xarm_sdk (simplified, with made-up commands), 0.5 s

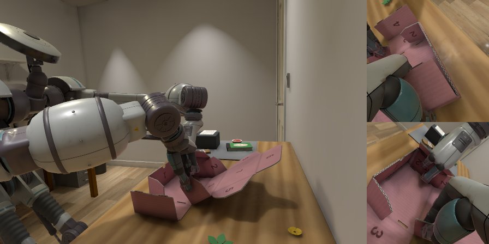R 834 -133 68, 17 0 -99, 6 100 1, 0, tips 22 49 153, 25 66 155, 9 55 79. L 778 64 57, 1 40 -91, 3 91 40, 14, tips 19 -36 153, 30 -58 153, 6 -83 153. Base. Camera 1033 -727 351, -32 93 -16, 95 32 -6
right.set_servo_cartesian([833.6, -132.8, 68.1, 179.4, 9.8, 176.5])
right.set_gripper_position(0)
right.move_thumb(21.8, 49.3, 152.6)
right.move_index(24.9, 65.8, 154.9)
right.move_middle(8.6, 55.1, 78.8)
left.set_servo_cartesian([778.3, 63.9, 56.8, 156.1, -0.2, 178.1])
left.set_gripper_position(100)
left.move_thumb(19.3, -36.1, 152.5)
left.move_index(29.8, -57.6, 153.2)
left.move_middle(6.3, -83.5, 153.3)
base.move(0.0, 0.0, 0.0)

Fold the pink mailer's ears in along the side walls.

right.set_servo_cartesian([813.1, -132.1, 53.6, 179.8, 11.3, 176.8])
right.move_thumb(25.5, 80.2, 138.1)
right.move_index(30.8, 34.2, 139.1)
right.move_middle(8.6, 55.1, 78.7)
left.set_servo_cartesian([779.0, 64.1, 54.9, 154.9, 0.0, 177.6])
left.set_gripper_position(1)
left.move_thumb(23.8, -65.3, 143.1)
left.move_index(27.8, -34.5, 140.5)
left.move_middle(6.4, -82.8, 152.9)
base.move(-0.1, 0.1, 0.0)
